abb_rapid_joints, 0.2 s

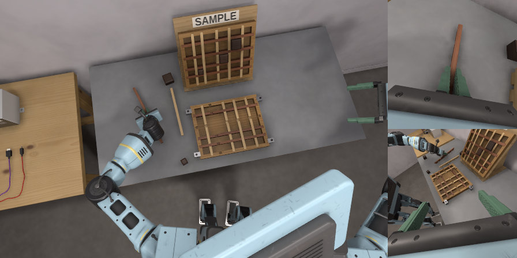R joints 78 46 -30 68 -69 102 -57, 531 -314 350, 5 82 -58, 100 -9 -3, 110. L joints 61 59 -76 90 -158 59 86, 552 474 20, 60 38 -71, 53 -84 0, 11. Torso joints 509. Base. Camera 231 212 1113, 22 2 -98, 7 -100 0
T_ROB_R: MoveAbsJ [77.8,45.7,-30.4,68.3,-69.2,101.7,-57.4], vmax, fine, tool0;
T_ROB_R: g_MoveTo 110.0;
T_ROB_L: MoveAbsJ [61.4,59.4,-75.9,90.5,-157.7,58.8,85.8], vmax, fine, tool0;
T_ROB_L: g_MoveTo 10.9;
Set_torso [508.8];
Set_base [0.0,0.0,0.0];

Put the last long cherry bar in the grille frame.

T_ROB_L: MoveAbsJ [61.6,59.9,-75.7,91.4,-157.4,59.4,85.5], vmax, fine, tool0;
T_ROB_L: g_MoveTo 0.0;
Set_base [0.1,0.0,0.0];
